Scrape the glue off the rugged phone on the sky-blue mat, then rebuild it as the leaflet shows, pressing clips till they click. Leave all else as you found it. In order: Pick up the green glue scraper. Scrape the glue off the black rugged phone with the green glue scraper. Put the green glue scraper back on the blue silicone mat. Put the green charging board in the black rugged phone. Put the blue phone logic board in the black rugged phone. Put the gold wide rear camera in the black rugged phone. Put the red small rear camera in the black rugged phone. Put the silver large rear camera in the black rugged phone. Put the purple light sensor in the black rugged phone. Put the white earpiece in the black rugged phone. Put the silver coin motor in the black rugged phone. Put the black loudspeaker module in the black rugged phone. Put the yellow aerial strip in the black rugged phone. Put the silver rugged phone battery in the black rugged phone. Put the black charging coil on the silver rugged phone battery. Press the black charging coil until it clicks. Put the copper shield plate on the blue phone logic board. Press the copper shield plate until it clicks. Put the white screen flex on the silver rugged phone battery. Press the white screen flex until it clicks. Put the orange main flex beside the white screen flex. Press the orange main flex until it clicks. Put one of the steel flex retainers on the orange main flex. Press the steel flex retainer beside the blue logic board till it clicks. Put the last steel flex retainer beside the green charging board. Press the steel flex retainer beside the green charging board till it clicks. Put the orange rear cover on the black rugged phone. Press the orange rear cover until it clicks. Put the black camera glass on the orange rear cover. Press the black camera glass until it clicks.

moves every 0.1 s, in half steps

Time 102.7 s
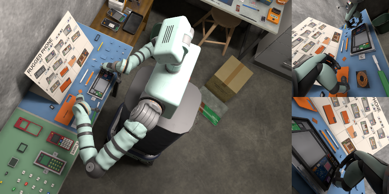C567 R503869435500598518408493538005t514526590i515550592m505537558e577841472 L471860378500600500529500404014t514479591i514442592m505464562e495804286

R503506488
hold
R503498501500500500500
hold
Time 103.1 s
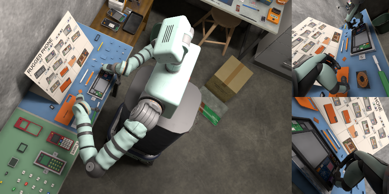C567 R503869434501598519408494539005t514526590i515550592m505537558e576842469 L471860378501600500529500404014t514479591i514442592m505464562e495804286

R503498501502502504500
R503502501502508510500
R504504500502510514500e503502503
R504506500502510514500
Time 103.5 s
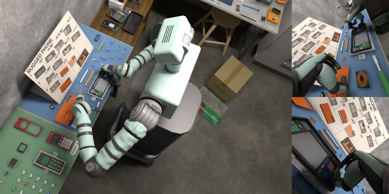C567 R503870434495598521411486543005t514526590i515550592m505537558e577843469 L471860378501600500529500404014t514479591i514442592m505464562e495804286

R503506503500508511500
R503504501
R503502501
hold
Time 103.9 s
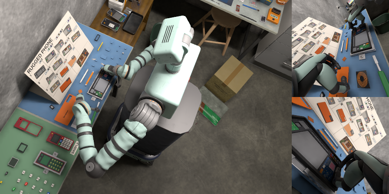C567 R503871434492597521413483546005t514526590i515550592m505537558e578843469 L471860378500600500529500404014t514479591i514442592m505464562e495804286

hold
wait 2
R502500504
hold
hold
